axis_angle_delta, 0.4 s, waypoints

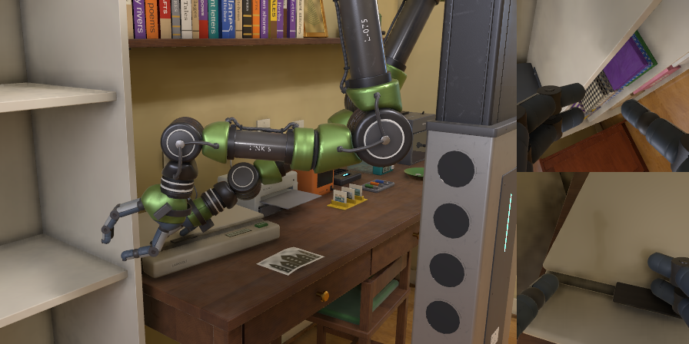R 520 218 82, 78 11 -62, 16 -99 3, 77, tips 0 -47 146, 12 46 147, -12 48 145. L 368 465 171, 59 50 -64, -49 -42 -77, 31, tips 0 24 146, 12 -23 147, -12 -23 147. Camera -445 1027 546, 63 -74 -24, -76 -64 0

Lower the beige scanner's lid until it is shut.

right position: -0.9 -0.2 1.4; rotation: 0.68 0.72 0.10 2.2; gripper: 10.0; thumb: 0.0 -1.5 0.0; index: 0.0 1.5 0.0; middle: 0.0 1.2 0.4
left position: 0.2 0.0 0.0; rotation: -0.09 1.00 -0.02 0.1; thumb: 0.0 0.1 0.1; index: 0.0 0.0 0.0; middle: 0.0 0.0 0.0
